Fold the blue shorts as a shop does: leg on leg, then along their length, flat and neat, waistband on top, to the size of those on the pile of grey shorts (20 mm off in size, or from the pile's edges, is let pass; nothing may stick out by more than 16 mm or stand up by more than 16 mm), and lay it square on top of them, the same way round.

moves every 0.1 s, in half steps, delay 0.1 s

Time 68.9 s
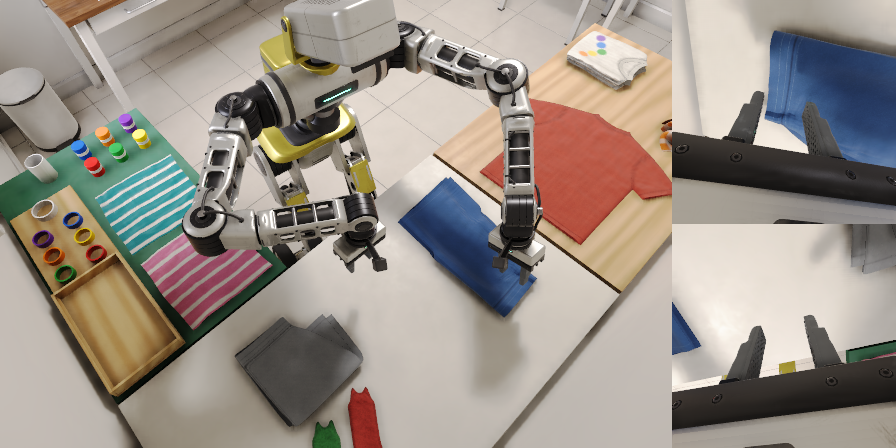C559 R509734364500600500423500437044e437679357 L600743357520595477439530573044e593670439

R534500509500490500500 L537500540500492500500 B500500476
R536500509498490499500 L536500538500492500500 B500500477
R536500510498490499500 L537500538500490500500 B500500478
R533500510500490500500 L536500539500490500500e520486531 B500500478
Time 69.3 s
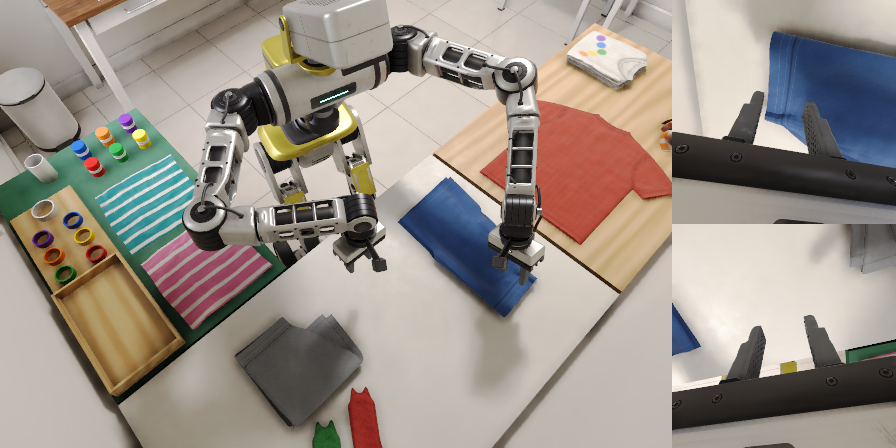C559 R509734364500600500423500436044e437679360 L600743357519595476439531573044e597669439

R531500509500492500500 L534500539500490500500e521490530 B500500479
R531500508500492500500 L532498535500492500500e519492529 B500500480
R532500508500492500500 L531500534502492501500 B500500481
R529500508500492500500 L529500532500492500500 B500500482
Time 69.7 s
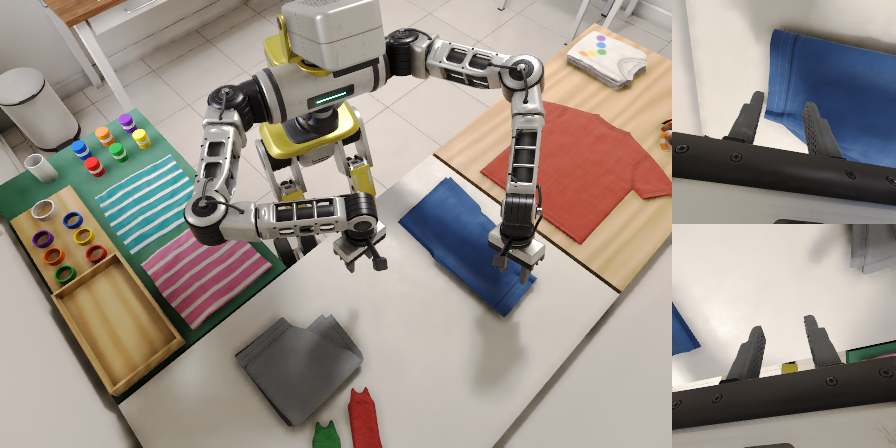C559 R509734364500600500423500436044e437679362 L600743358520595477439531573044e598668439

R527500507500492500500 L530500532500492500500 B500500484
R527500507500492500500 L529500529500494500500 B500500486
R526500506501494498500 L526502527500494500500 B500500487
R521500506501494498500 L521500525500494500500 B500500488
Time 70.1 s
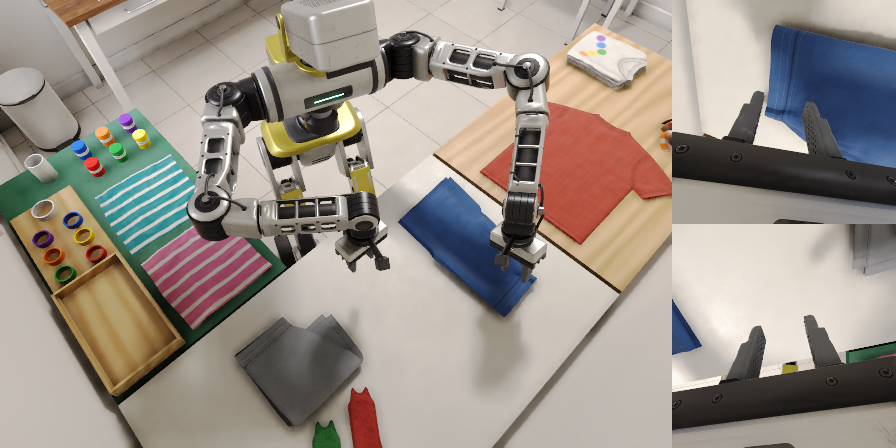C559 R510734364500600500424500435044e438679365 L601743359520595477438531572044e601667439

R518500504500496500500 L520498520500494500500 B500500490
R517500506500496500500 L519500519501496498500 B500500492
R515500505500496500500 L516502516501496498500 B500500494
R514500503500496500500 L512500515502496501500 B500500496
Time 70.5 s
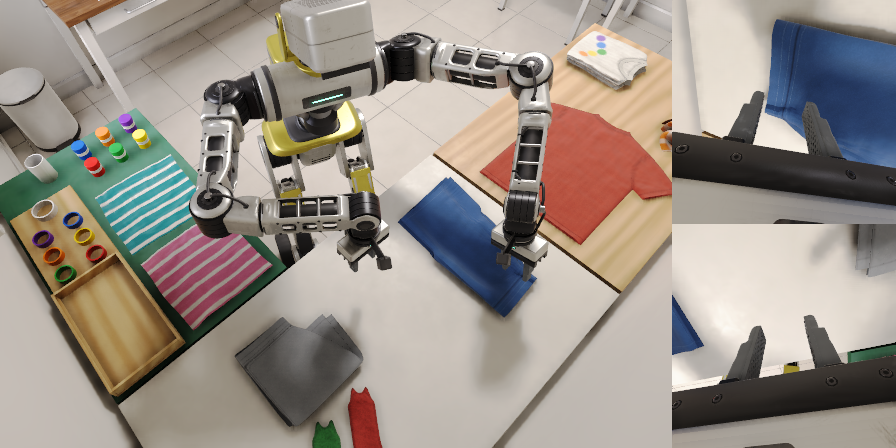C559 R511734364500600500424500435044e439680366 L602743360520595477438531572044e603667440

R510500501 L511500512 B500500498
R508500503500498500500 L508500509500498500500
R506500502 L504500506
L503500503
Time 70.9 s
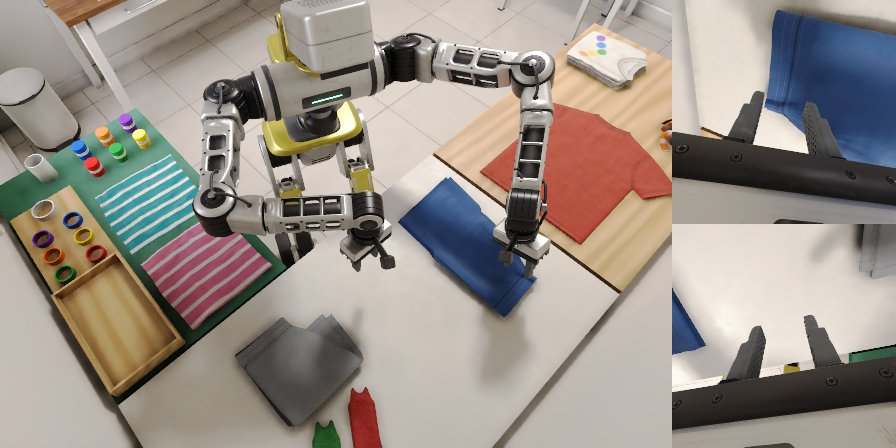C559 R512734364500600500425500434044e440680367 L603743362521595478437530571044e604667441

hold
R502500501 L501500503
hold
L502500501
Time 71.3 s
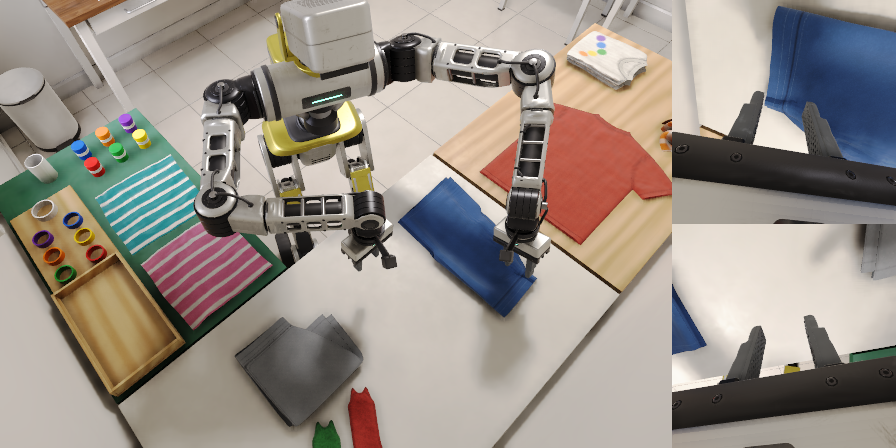C559 R513734365500600500425500434044e441680367 L604743362521595478437531571044e604667442

hold
hold
L501506496505500504506
L503512492511500510500
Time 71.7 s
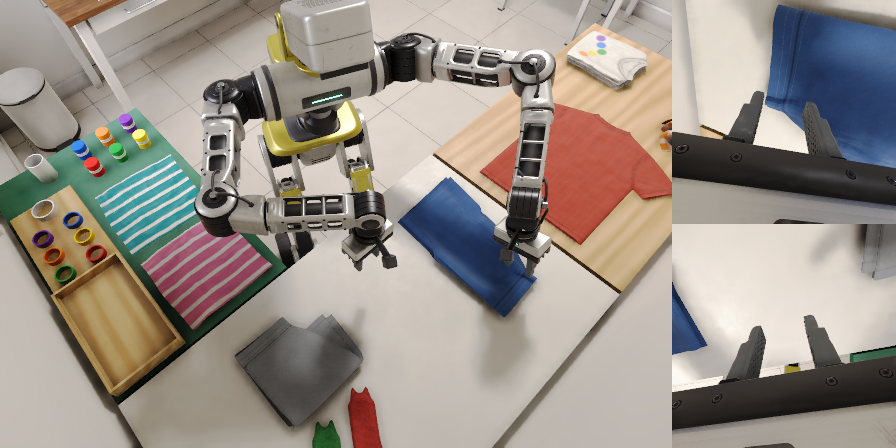C559 R513734365500600500425500434044e441680367 L604744362520596479436529571044e604668441

L501518490515500513500
L504520489516500516500
L504520489520500517500
L503520486520500517500
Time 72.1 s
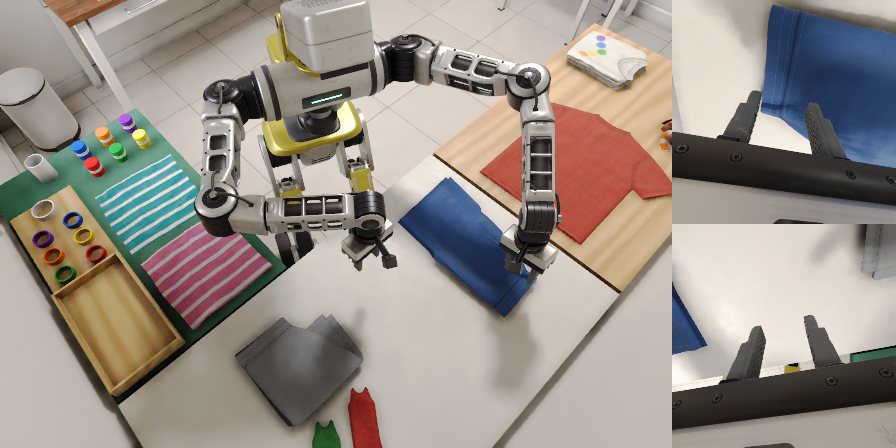C559 R513734365500600500425500434044e441680367 L605747360510599489434515574050e602671436

L503520486520500517500
L504520489518500516500
L504518489515500513500
L503514491511498510500
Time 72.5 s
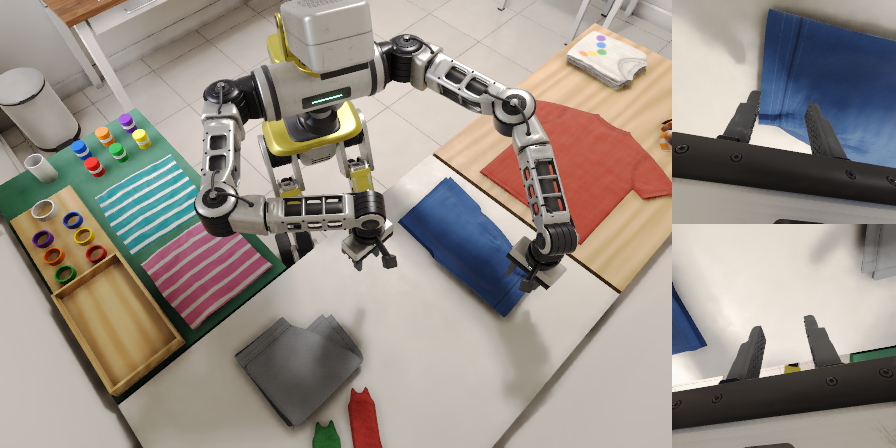C559 R513734365500600500425500434044e441680367 L606752357497600504434495575050e594679425

L501506496506498506500
hold
L502500501500500500500
hold
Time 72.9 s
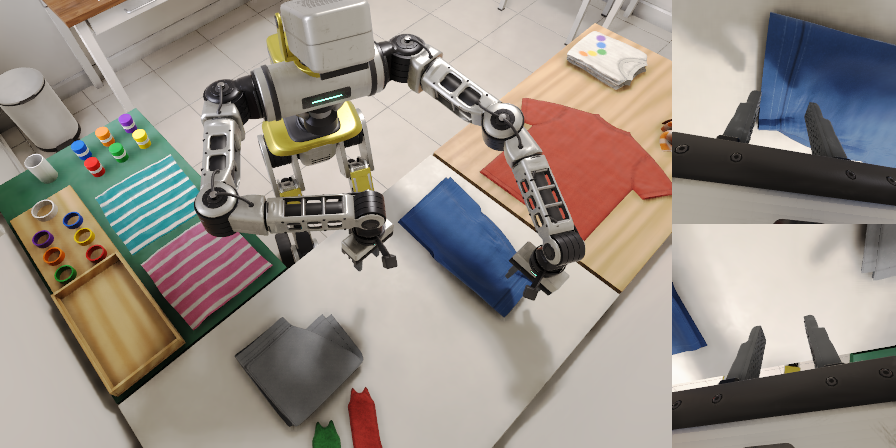C559 R513734365500600500425500434044e441680367 L606753357493599508433489574050e588684420

hold
L502506501
L503514499501498498500
L503520499501496498500
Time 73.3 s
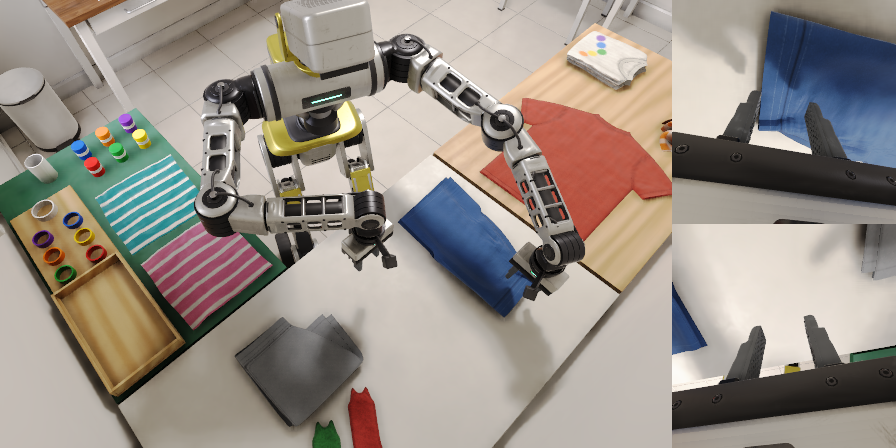C559 R513734365500600500425500434044e441680367 L606755357493599508433489573050e588685419

L503522499500496500500
L504522499500496500500
L503522499500496500500
L503520499
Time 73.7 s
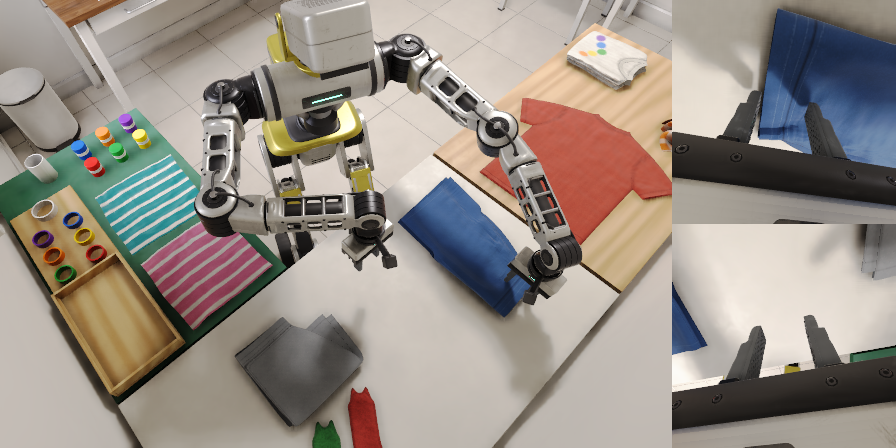C559 R513734365500600500425500434044e441680367 L607759356493599508431489572050e586688418

L503516499500498500500
L501508498
hold
hold
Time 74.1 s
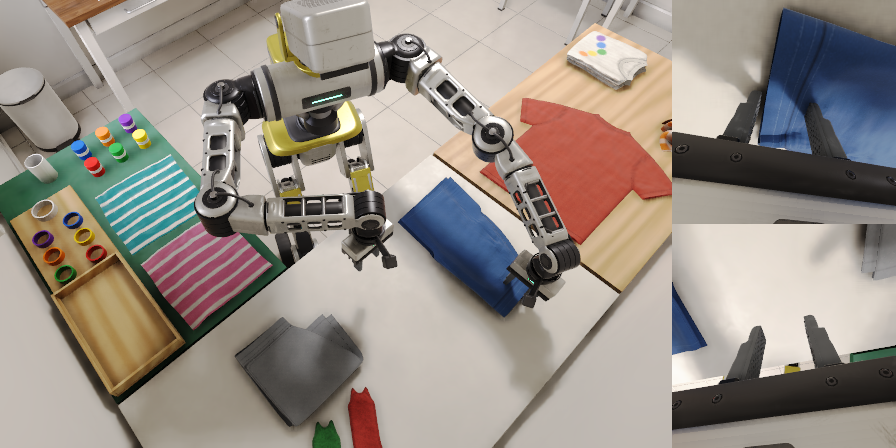C559 R513734365500600500425500434044e441680367 L607761356493599508430489571050e584691417

hold
L502502501
L502504501
L500504500
L498504499
L500504500
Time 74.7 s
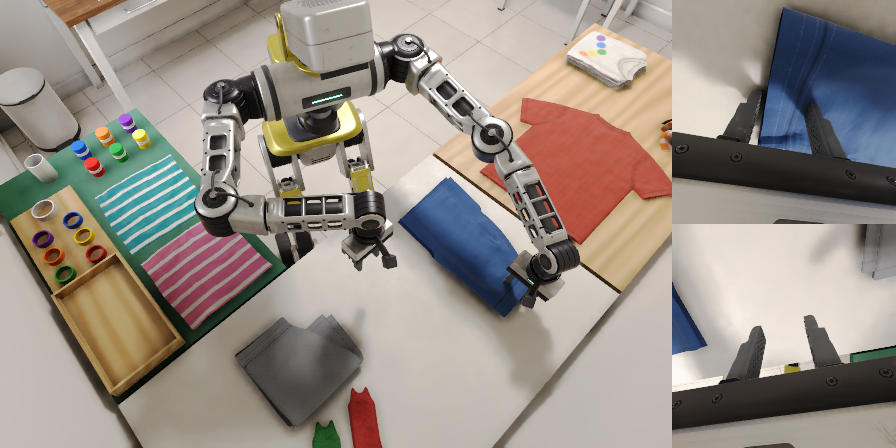C559 R513734365500600500425500434044e441680367 L607762356493599508430489571050e584691417

L499506502
hold
L500504500
L500506500
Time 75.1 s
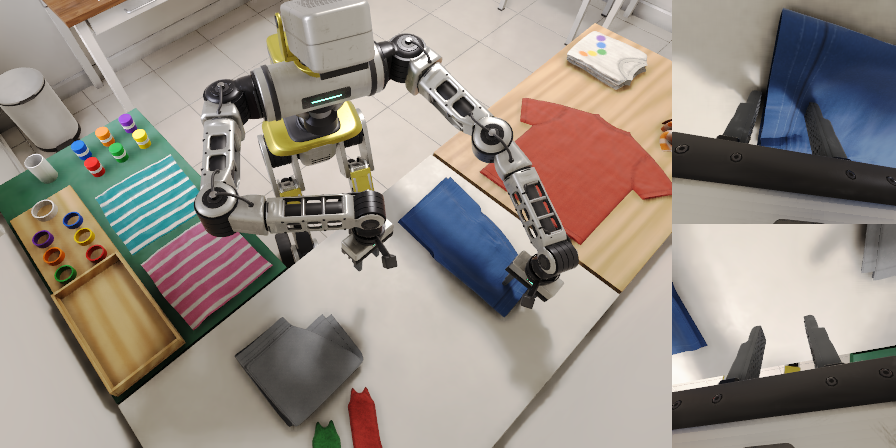C559 R513734365500600500425500434044e441680367 L607763356493599508430490571049e584691417

hold
hold
L499508502
hold
hold
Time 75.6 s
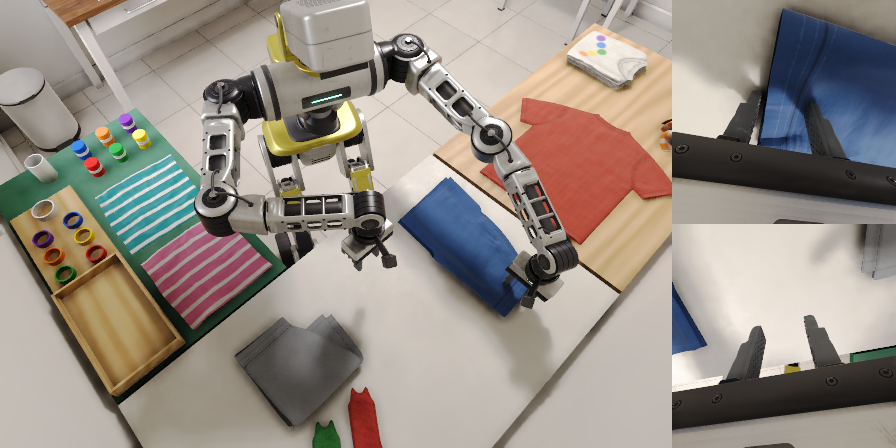C559 R513734365500600500425500434044e441680367 L607763356493599507430490571049e584691417

L499508502502500501496
L497508503
L496508505504500501492
L494506506
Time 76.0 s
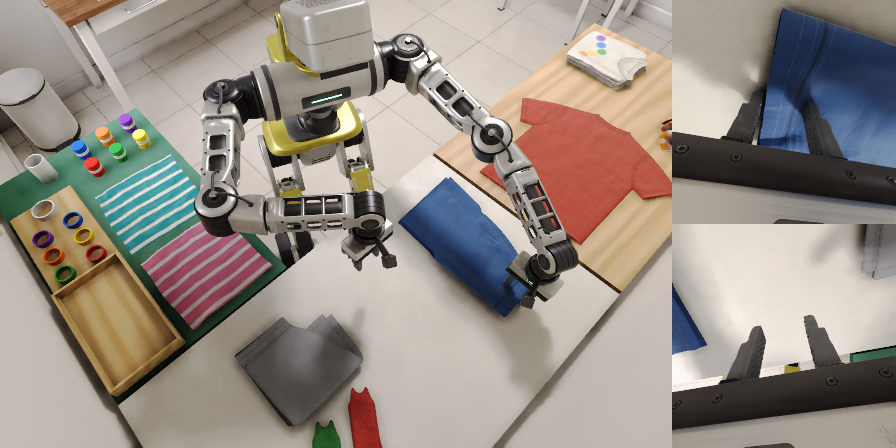C559 R513734365500600500425500434044e441680367 L607763356493599508430490571040e584691417

L494508506503500503493
L493508508505500504500
L494506506505500504496
L493508508505500504500
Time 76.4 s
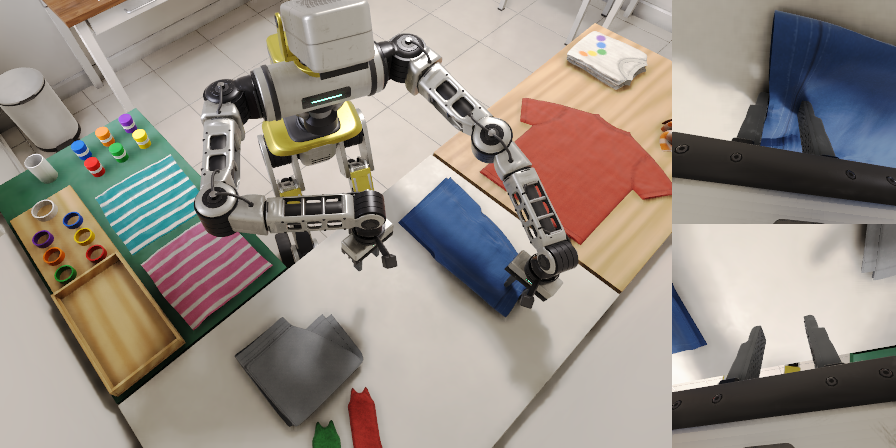C559 R513734365500600500425500434044e441680367 L606763357492599509430488570033e584692417

L493508508505500504494
L493508508505500504500
L494508506503500503495
L491508508
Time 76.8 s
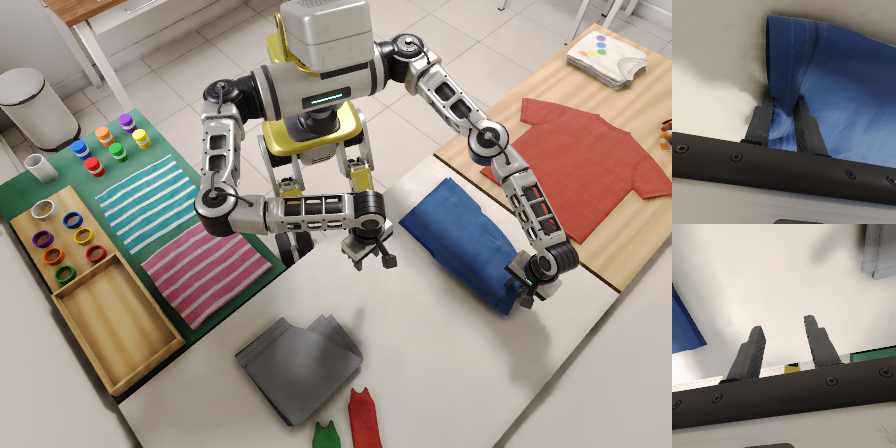C559 R513734365500600500425500434044e441680367 L605763358490599511430485570024e582693416

L493506508501500503494
L494506506
L494508506502500501493
L494506506502500501493
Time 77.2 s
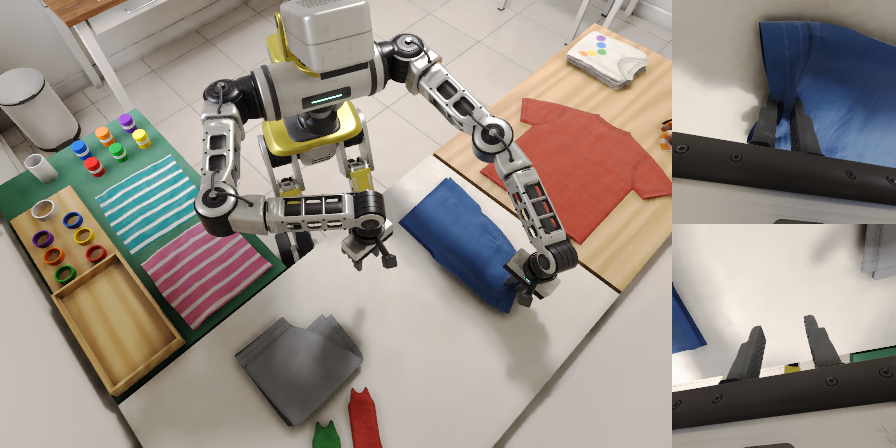C559 R513734365500600500425500434044e441680367 L604763359489599512430483570011e585691418

L496508505502500501495
L499508504500500500495
L497508503500500500495
hold
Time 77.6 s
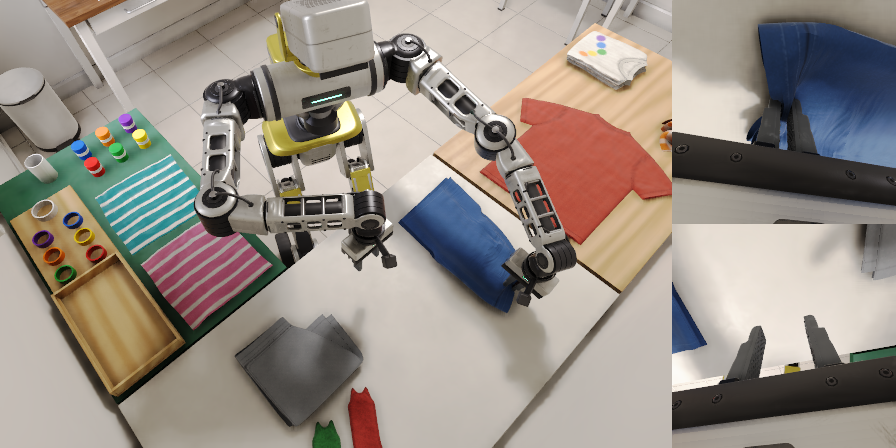C559 R513734365500600500425500434044e441680367 L603762359489599512430483570009e586690418

L499510502
hold
hold
L497500503
L496488505503502499500
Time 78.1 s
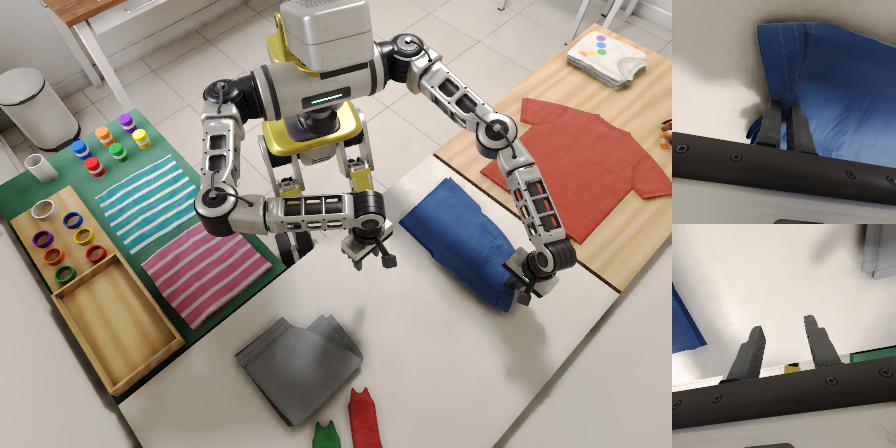C559 R513734365500600500425500434044e441680367 L603762360489599512430483570007e587690419

L496480507
L494470506498500499500
L491466508
L491464509496500499500
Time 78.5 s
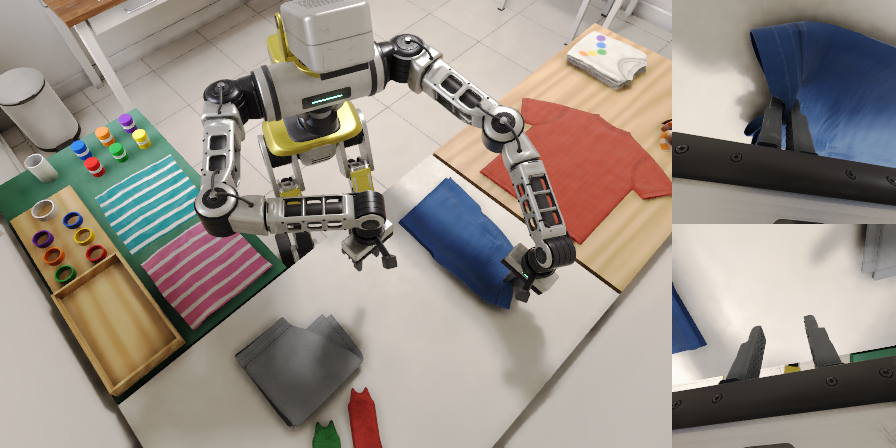C559 R513734365500600500425500434044e441680367 L602758361490599513431483570006e590686421

L487462513
L487460515499500497500
L484460516499500497500
L481460519497500497500e522464530
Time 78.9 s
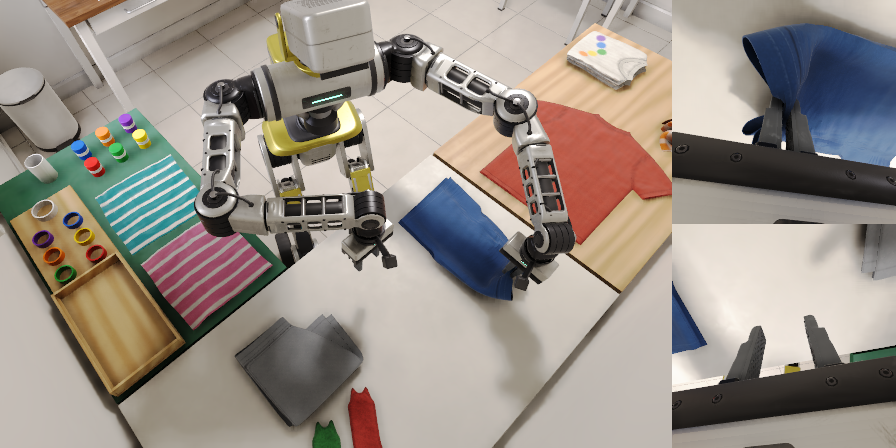C559 R513734365500600500425500434044e441680367 L600750363491599511430486570006e596680427

L479458520e518462529
L477460524498502499500
L477462526496502499500
L476462528497500497500
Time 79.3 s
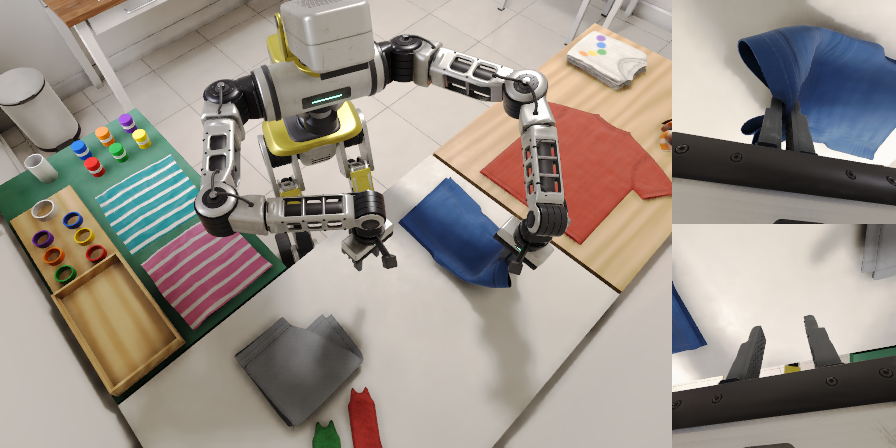C559 R513734365500600500425500434044e441679367 L595741368493599509431489571006e600672434

L474462527497500497500
L472464528
L471468530498500499500
L470470532497500497500
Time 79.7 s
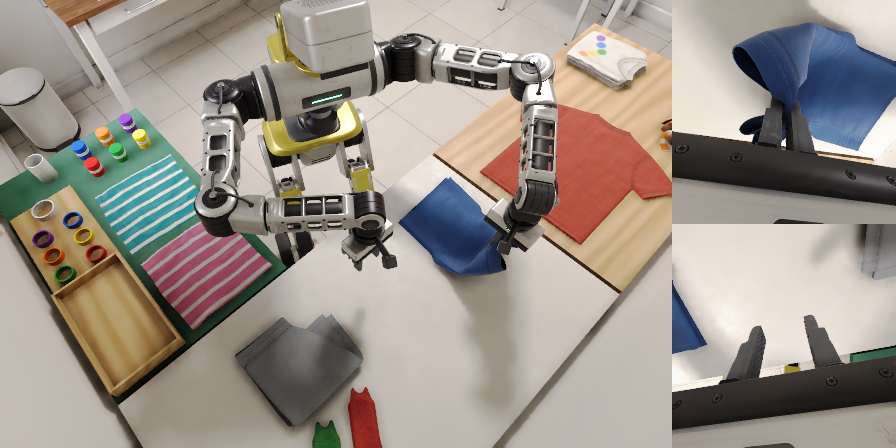C559 R513734365500600500425500434044e441680367 L589733374495600506431492572006e604667441

L470472532
L468472532499502497500e506480525
L468476532499502497500e505482523
L470480532496500499500e506486525
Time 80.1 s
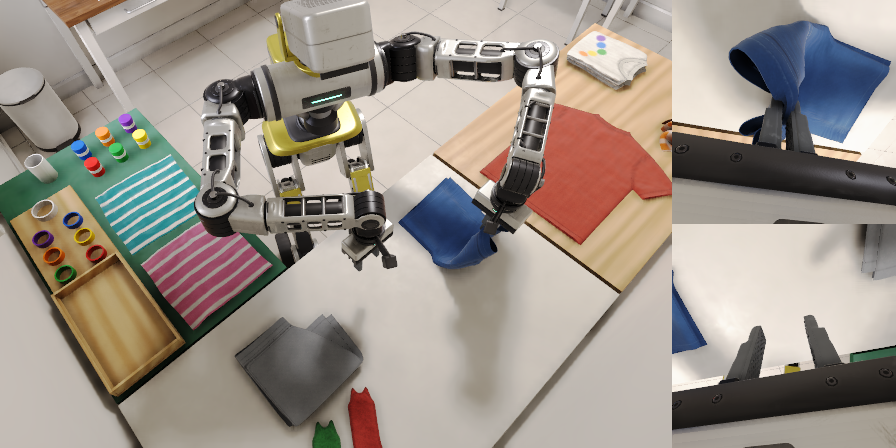C559 R513734365500600500425500434044e441680367 L583727381498600504431495572006e606664447

L473484531
L472486528498500499500
L474488527
L477490524499500497500
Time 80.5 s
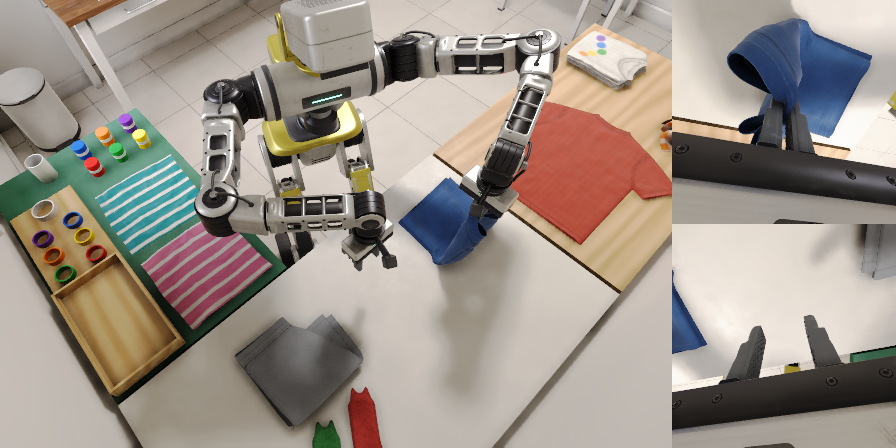C559 R513734365500600500425500434044e441680367 L577723388499600502431498572006e607662452

L480492521
L484494518
L490496511500502500500
hold
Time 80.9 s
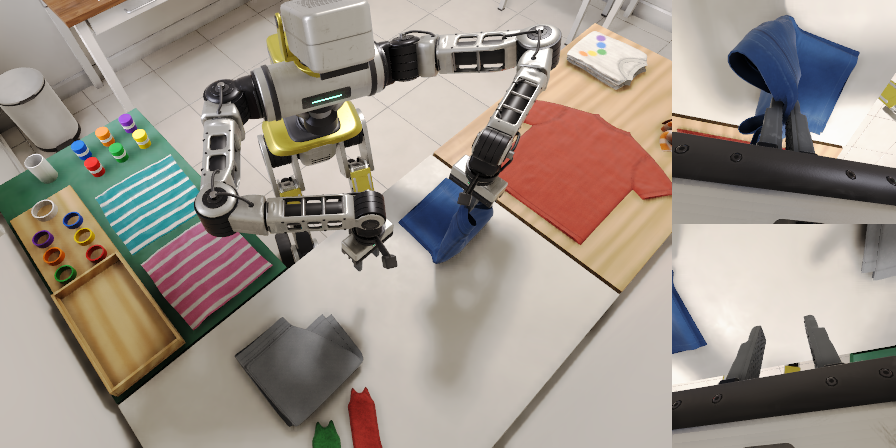C559 R513734365500600500425500434044e441680367 L572721393500600501431499572006e608661455

hold
hold
hold
L494498506499498497500
L487496513
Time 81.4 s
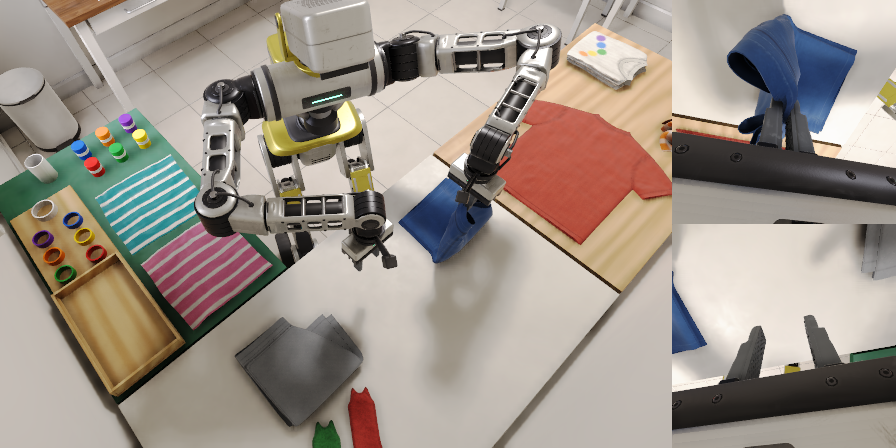C559 R513734365500600500425500434044e441680367 L572721393500600501431499573006e608661455

L484498516
L481504519
L478508522501500498500
L477510524501502496500
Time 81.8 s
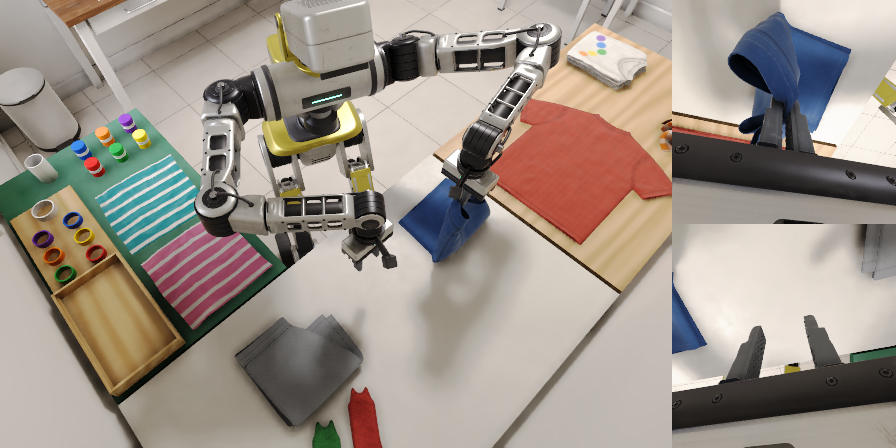C559 R513734365500600500425500434044e441680367 L568721397501600501431500572006e608661456

L477512526
L474516527503500499500
L474518527503500499500e496494494
L474522527503500497500
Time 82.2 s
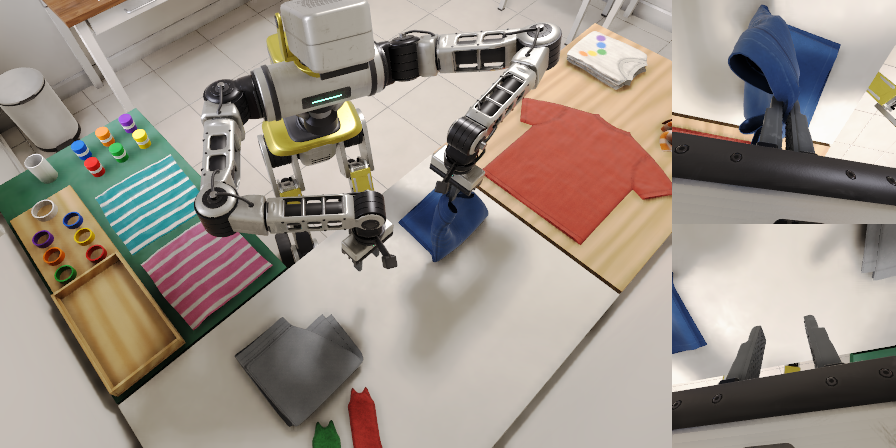C559 R513734365500600500425500434044e441680367 L562724403503600502431501573006e608660455

L474524527503500497500
L474526527
L474528527503502499500
L477530526503502497500
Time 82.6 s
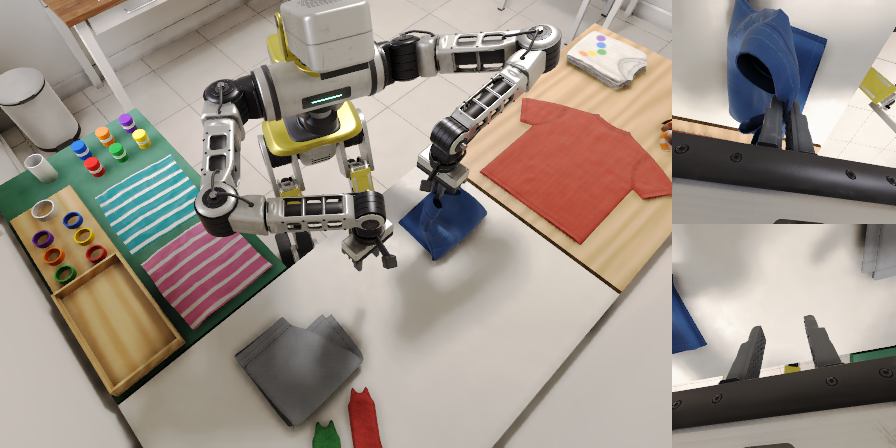C559 R513734365500600500425500434044e441680367 L558729408505600503431501573006e607661453

L477532524503500497500
L478532522503500497500
L478534522
L479536520503500499500
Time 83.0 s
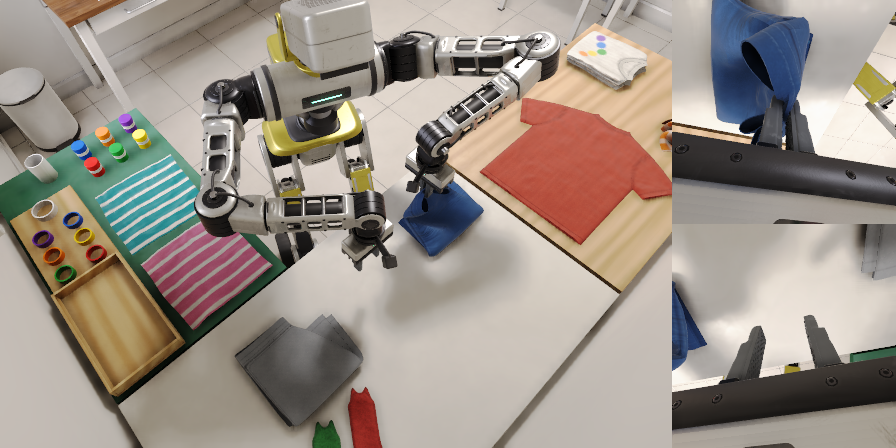C559 R513734365500600500425500434044e441680367 L552736413507600506432500573006e606662449

L481536519503500497500e489506471
L484536516503502497500e487506470
L487536515e489510475
L487536513501500498500
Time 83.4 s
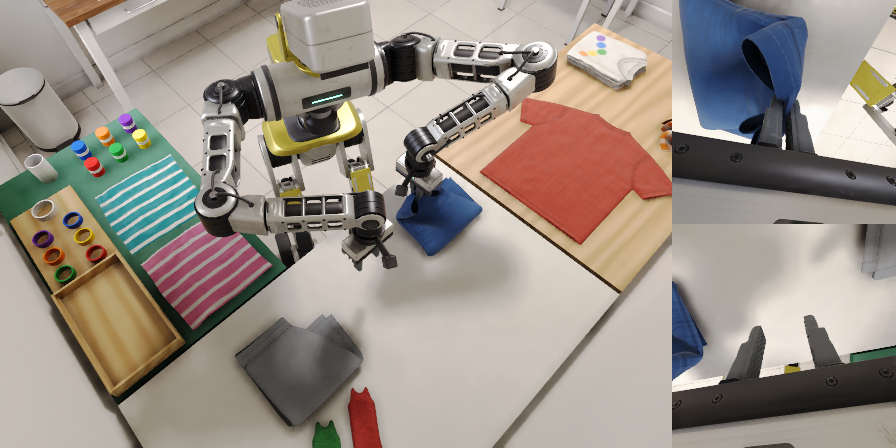C559 R513734365500600500425500434044e441680367 L548744417509599508432500574006e604664443

L490534511501500498500
L491532509503500499500
L493530508503500499500
L494528504501500498500
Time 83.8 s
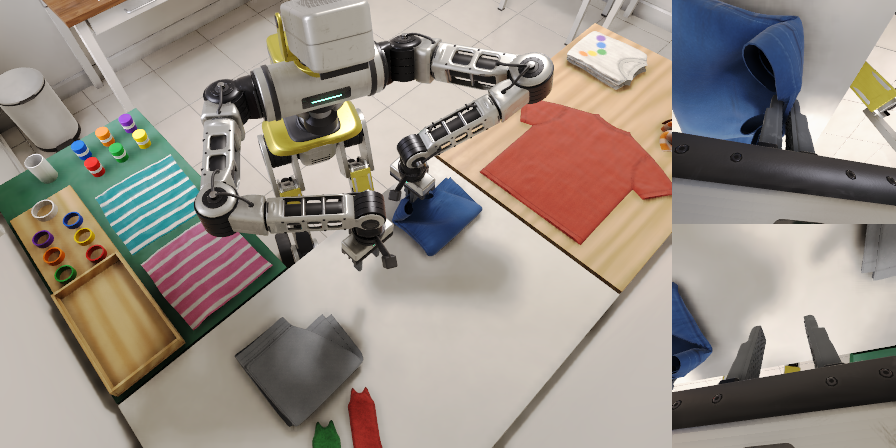C559 R513734365500600500425500434044e441679367 L546752420510599510432500574006e602668437

L495524503501502498500
L497520503
L499512502501500498500
hold
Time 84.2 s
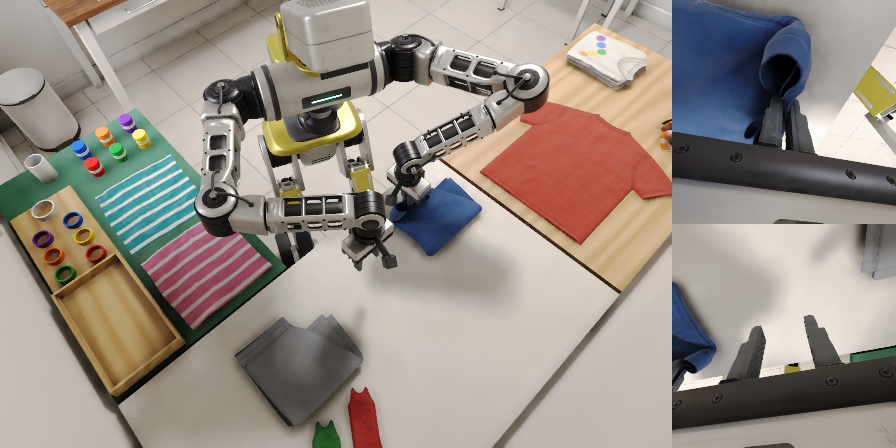C559 R513734365500600500425500434044e441679367 L545757421511599510433500574006e600671434

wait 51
L500500500500500500524
hold
hold
hold
hold
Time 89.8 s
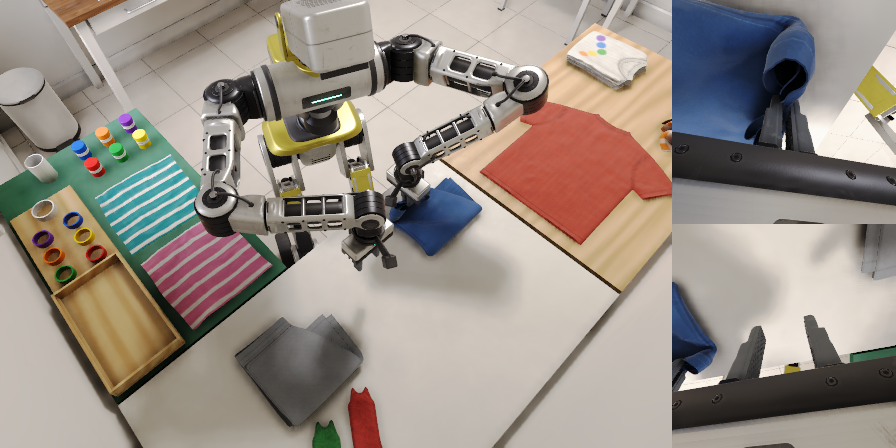C559 R513734365500600500425500434044e441679367 L545757421512599510433500574006e600671434

hold
hold
hold
L497500501500500500540
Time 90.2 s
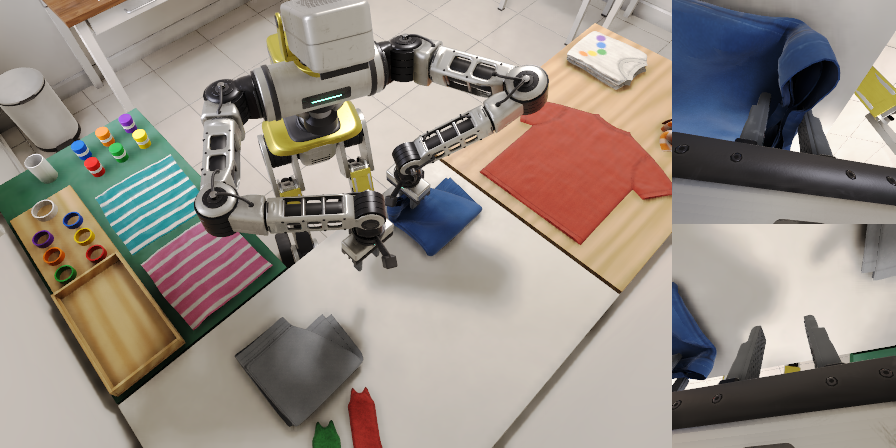C559 R513734365500600500425500434044e441680367 L545757421512599510433500574030e600671434

L497498503
L494496506500500500540
L494496506
L496498505
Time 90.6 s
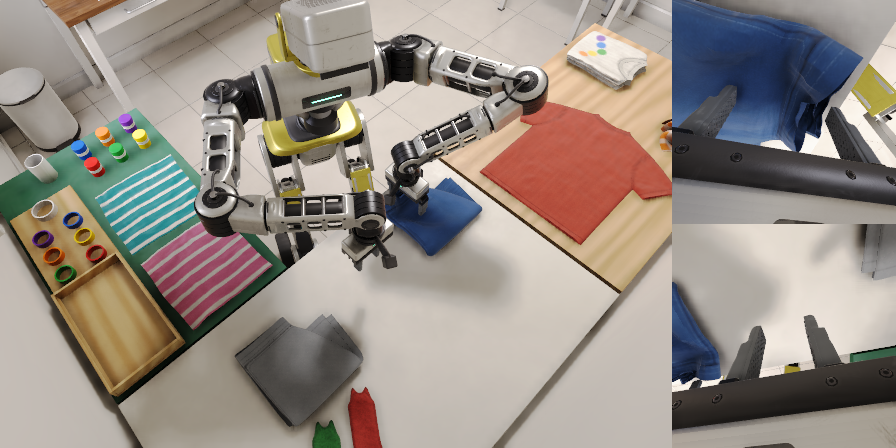C559 R513734365500600500425500434044e441679367 L544757422512599510433500574100e600671433

hold
hold
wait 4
L500482500
L502462501499500502500
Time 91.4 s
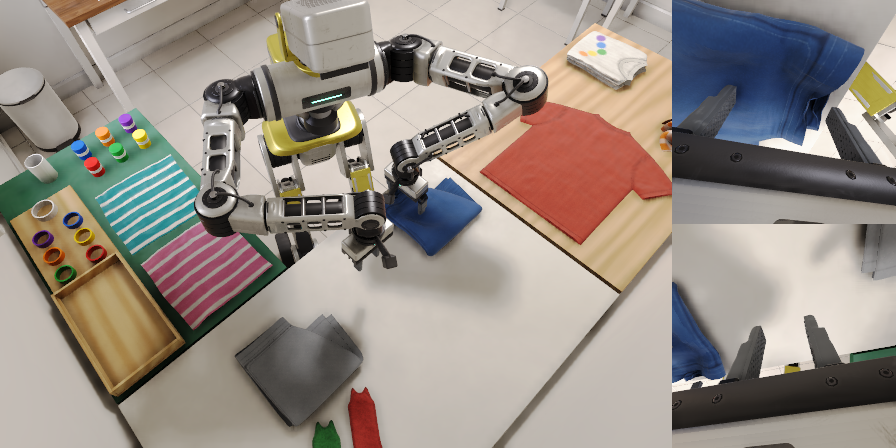C559 R513734365500600500425500434044e441680367 L544756422512599510433500574100e600670434

L505454497499502504500
L508458496499502504491
L519462494497500503500
L534466492496500505488
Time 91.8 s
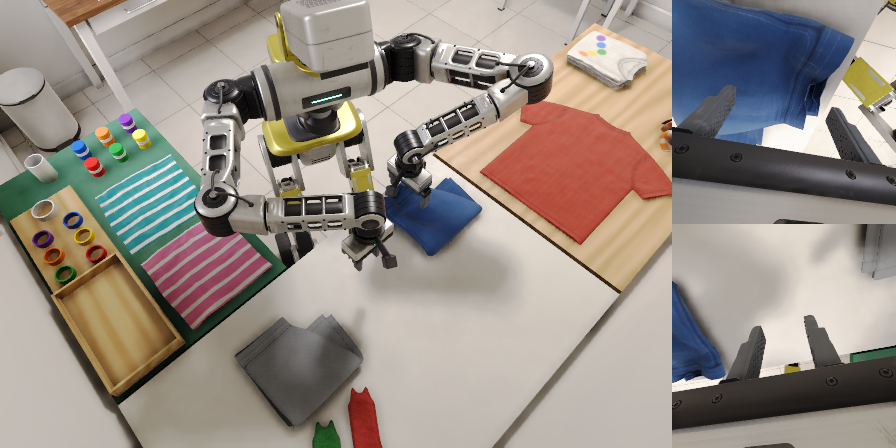C559 R513734365500600500425500434044e441680367 L545748422510599509433500574094e602666439

L552470490496500505500e534492577
L568474487494500504491e530500586
L576478487494500504500
L580484487496500505492
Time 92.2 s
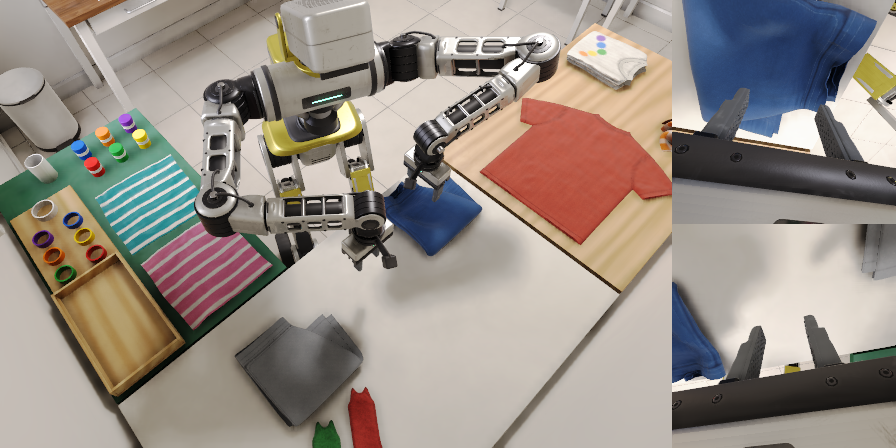C559 R513734365500600500425500434044e441680367 L557740419506600505433500574073e611666460

L577492485499500504500
L570498485499500504494
L564502485499500504500
L561504487500500506494
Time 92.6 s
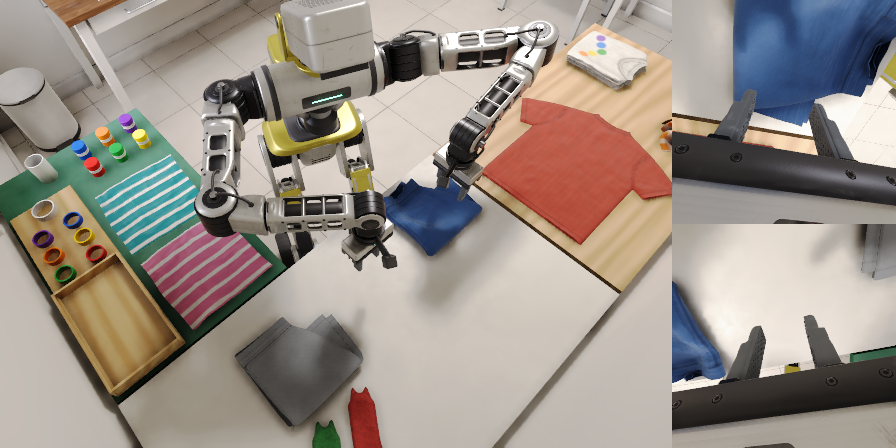C559 R513734365500600500425500434044e441680367 L573739416502600504433498574059e613671473

L557506487
L552508488501500504497
L544510489
L537510491499500502500
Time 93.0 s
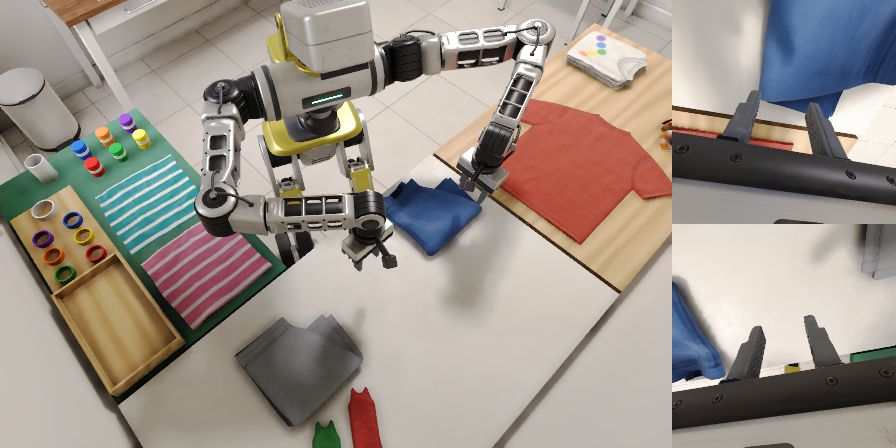C559 R513734365500600500425500434044e441680367 L585740413497600504433495574050e614674477

L521506494499500502500
hold
L500500500
hold
